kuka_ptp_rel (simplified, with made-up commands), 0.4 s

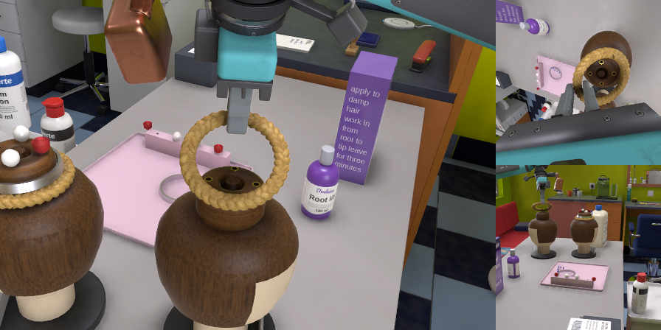R joints 16 -4 80 -18 98 -18, 568 -217 318, 0 -32 -95, 2 95 -32, 18. Camera 603 240 549, -9 -84 -54, -99 6 8

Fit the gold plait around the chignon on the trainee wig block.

PTP_REL {A1 1.17, A2 -0.49, A3 3.43, A4 3.02, A5 -2.06, A6 0.43}
GRIP(14.7)
